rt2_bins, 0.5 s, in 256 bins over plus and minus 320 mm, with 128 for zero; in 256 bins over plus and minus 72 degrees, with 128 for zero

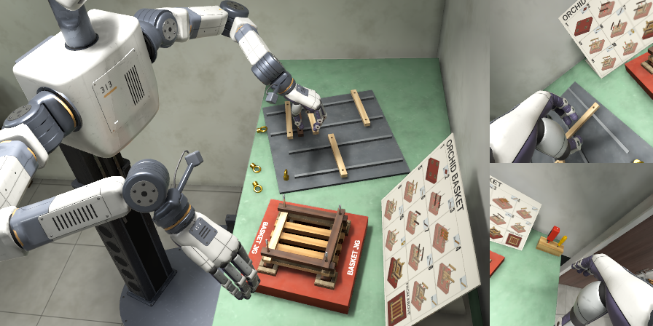R 599 -301 428, 0 0 -100, 100 0 0, 96, tips 15 -12 123, 21 106 124, 4 106 125, -13 107 122, -28 104 102. L 452 350 192, 1 -1 -100, -93 -37 0, 26, tips 15 -27 124, 24 -67 125, 6 -68 126, -10 -40 66, -21 -39 59. Base. Camera 968 -680 1198, -43 57 -70, 86 49 -12

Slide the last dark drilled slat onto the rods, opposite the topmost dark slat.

0 128 128 128 128 128 128 0 128 128 128 128 128 128 128 128 128 128 128 128 128 128 128 108 158 121 128 128 133 187 128 128 128 128 128 128 128 128 128 128 128 128 128 128 128 128 128 128
